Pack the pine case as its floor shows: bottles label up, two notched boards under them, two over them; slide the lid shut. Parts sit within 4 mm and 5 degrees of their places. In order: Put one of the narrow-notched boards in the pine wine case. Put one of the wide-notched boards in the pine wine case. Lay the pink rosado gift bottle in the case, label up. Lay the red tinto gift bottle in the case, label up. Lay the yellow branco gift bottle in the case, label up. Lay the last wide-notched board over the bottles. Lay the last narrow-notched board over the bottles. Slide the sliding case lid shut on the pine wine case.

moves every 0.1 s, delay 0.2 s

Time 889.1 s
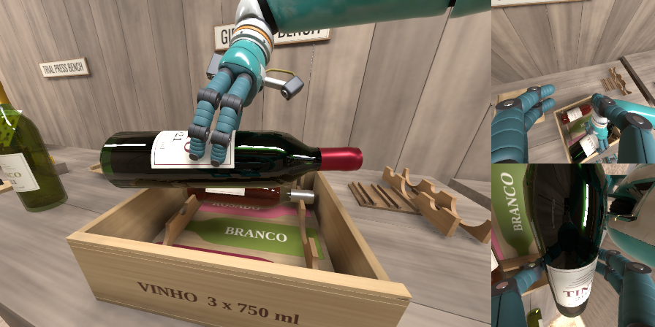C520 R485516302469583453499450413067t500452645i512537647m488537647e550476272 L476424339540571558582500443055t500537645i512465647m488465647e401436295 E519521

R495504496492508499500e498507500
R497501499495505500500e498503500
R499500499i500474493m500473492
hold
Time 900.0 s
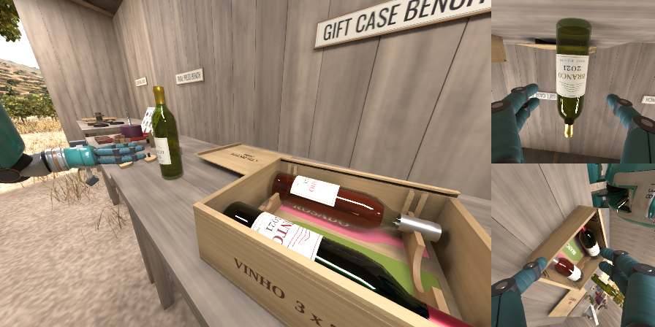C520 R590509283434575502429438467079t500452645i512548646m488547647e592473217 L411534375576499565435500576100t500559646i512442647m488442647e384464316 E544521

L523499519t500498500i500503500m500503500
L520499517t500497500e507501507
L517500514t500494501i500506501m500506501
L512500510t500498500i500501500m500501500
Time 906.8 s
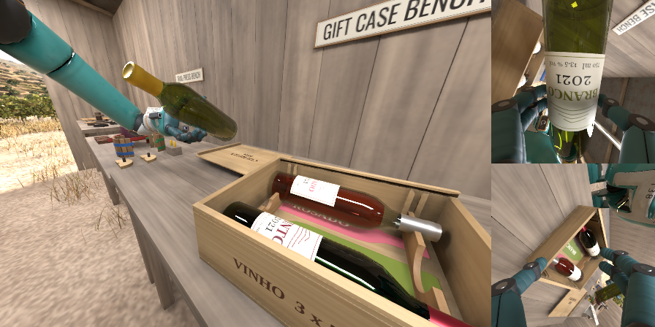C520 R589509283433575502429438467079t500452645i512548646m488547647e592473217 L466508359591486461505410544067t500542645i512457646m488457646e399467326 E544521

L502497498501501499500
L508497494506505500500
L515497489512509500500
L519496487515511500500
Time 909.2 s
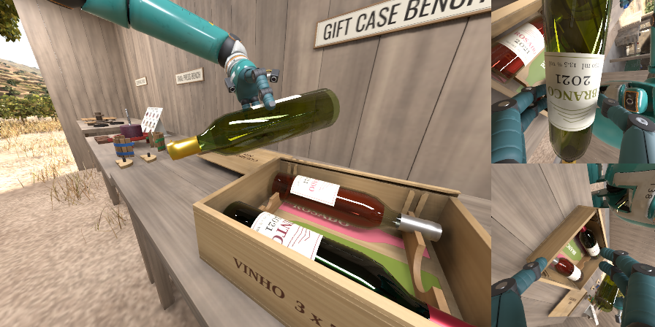C520 R590509283433575502429438467079t500452645i512548646m488547647e592473217 L506508330532565431498428431067t500541645i512457647m488457647e423453333 E544521

L516501488514510500500
L516501488514510500500
L516501487513509500500e518489499
L516501487513509500500e519488498
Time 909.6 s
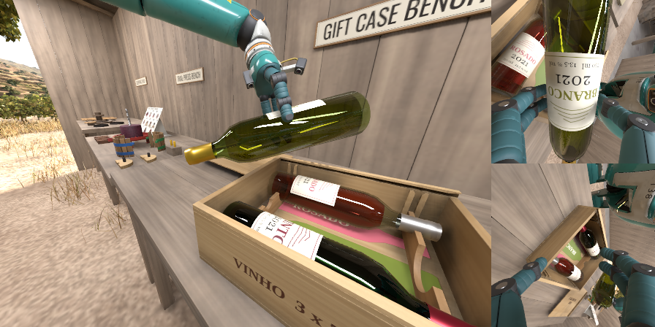C520 R590509283433575502429438467079t500452645i512548646m488547647e592473217 L513510324522579443487444418067t500541645i512457647m488457647e430450333 E544521

L515501487514510500500e520489498
L515500488514510500500e520490497
L515502487514509501500e522490496
L516500487514509500500e522489495
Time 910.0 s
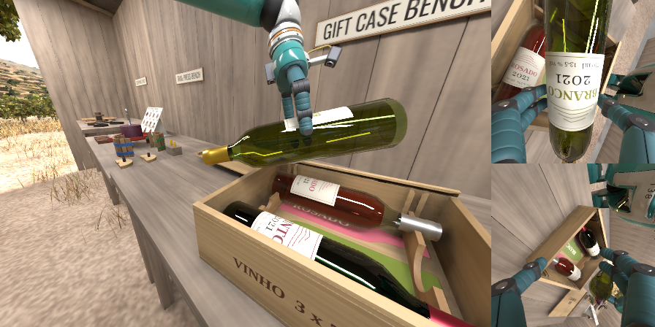C520 R589509283433575502429438467079t500452645i512548646m488547647e592473216 L520512319514590458475462411067t500542645i512457647m488457647e438445333 E544521

L516502486514510500500e524490495
L516502487514510500500e524490494
L515500487514509500500e525489492
L515500487513509500500e525488490
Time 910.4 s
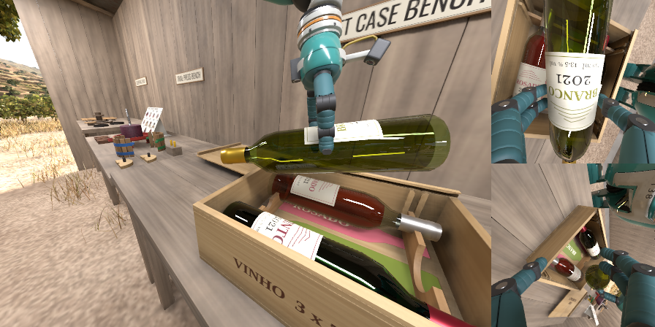C520 R589509283433575502429437467079t500452645i512548646m488547647e592473217 L527515314509597476462481410067t500542645i512457647m488457647e448442331 E544521

L515501486513509500500
L515501487513509500500
L513501488512509500500
L510500491510507500500
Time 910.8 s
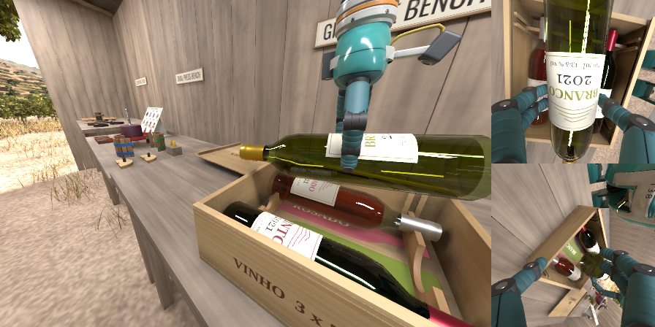C520 R590509283434575502429438467079t500452645i512548646m488547647e592473217 L534517308506600496449499414067t500542645i512458647m488458647e459437327 E544521

L506498494506504500500
L502497498503502500500
hold
hold
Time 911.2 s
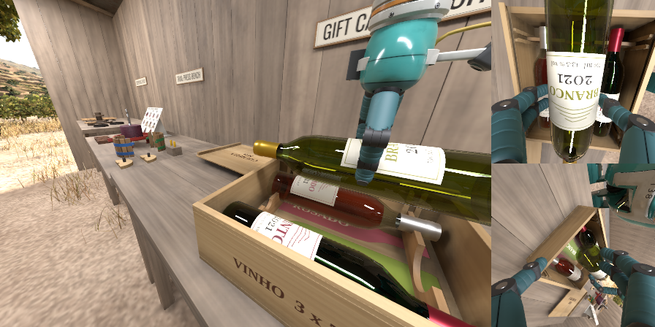C520 R589509283433575502429438467079t500452645i512548646m488547647e592473217 L538519305506600507442509419067t500543645i512459647m488459647e467435323 E544521

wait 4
L499496499
hold
hold
L500495499
hold
L500497499
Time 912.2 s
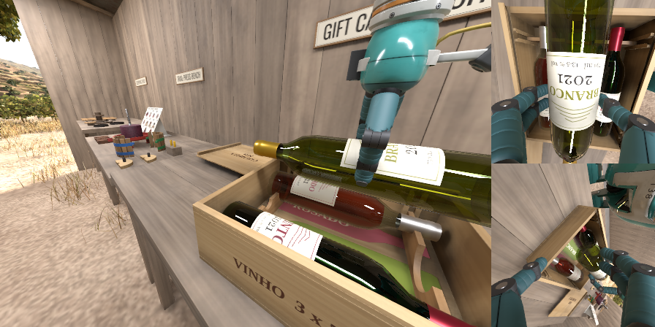C520 R590509283433575502429438467079t500452645i512548646m488547647e592473217 L538519305506600508442510419067t500543645i512459647m488459647e468435323 E544521

L500502499
L499509499
L499517499
L500523499e507511502
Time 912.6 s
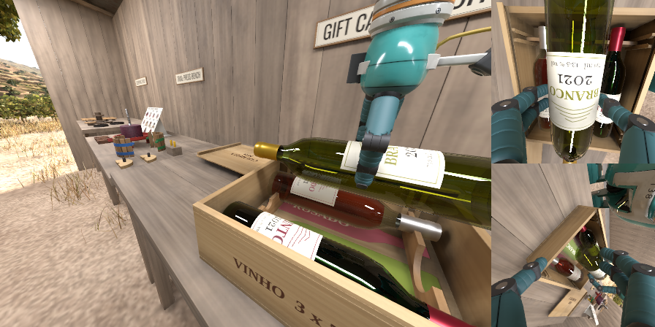C520 R590509283434575502429438467079t500452645i512548646m488547647e592473217 L538520305506600508442510419067t500543645i512459647m488459647e468435323 E544521

L500525499499500499500e508512502
L500524499e507512502
L499521499e507511501
L500517499e507510500
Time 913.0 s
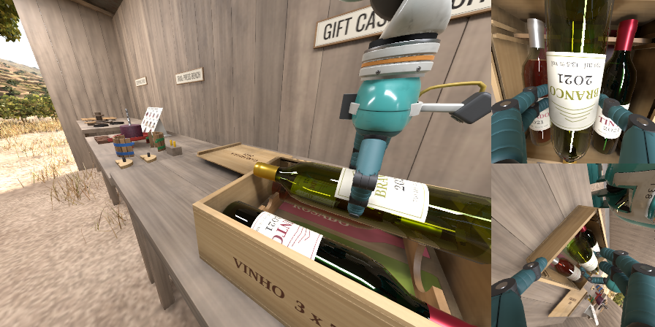C520 R589509283433575502429438467079t500452645i512548646m488547647e592473217 L538532305506600507442509419067t500543645i512459647m488459647e471440324 E544521

L500514500e506509500
L500512500e505508500
L499509500e504506500
L499507499e503505500
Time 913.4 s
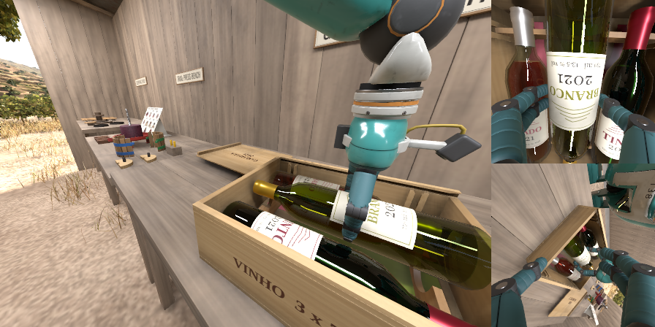C520 R590509283434575502429438467079t500452645i512548646m488547647e592473216 L538541305506600507442509419067t500543645i512459647m488459647e474445325 E544521

L499506499e503505500
L500503500e502503499
L500501500e502502499
L499499499e502501499
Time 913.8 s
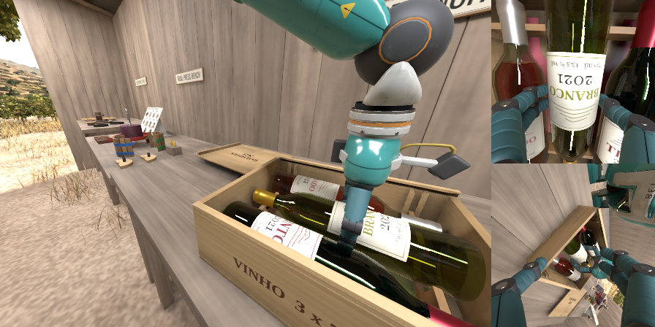C520 R590509283433575502429438467079t500452645i512548646m488547647e592473216 L538546305506600507442510419067t500543645i512459647m488459647e475448325 E544521

Le501501500
L499497499
hold
hold
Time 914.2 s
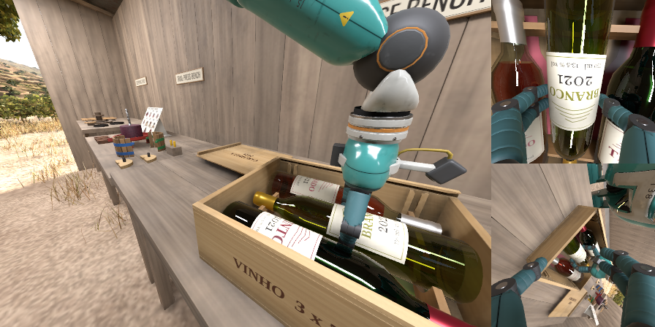C520 R589509283433575502429438467079t500452645i512548646m488547647e592473217 L538547305506600507442509419067t500543645i512459647m488459647e475449325 E544521

L499500499t500474496i500522496m500523496
L499499499t500491499i500508499m500508499
Lt500501500i500499500m500499500
L499498498t500502500i500498500m500498500
Lt500503500i500497500m500496500
L499497498i500497500m500497500
